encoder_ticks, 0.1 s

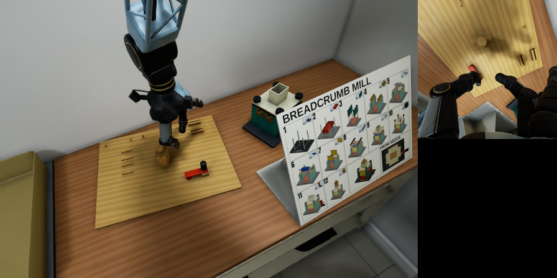R joints -30 43 -14 102 12 36 53, 706 210 147, 3 -4 -100, 73 -69 5, 35, tips 0 -30 176, 30 125 157, 0 28 178, -30 125 157. Torso joints 628. Base. Camera 220 311 653, 62 -25 -74, -45 -89 -8
1709,2537,1885,3204,2184,2457,2651,35,0,-30,176,30,125,157,0,28,178,-30,125,157,628,0,0,2048

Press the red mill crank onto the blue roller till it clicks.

1715,2567,1919,3141,2159,2475,2584,35,0,-31,176,30,124,157,0,29,178,-30,125,157,628,0,0,2048
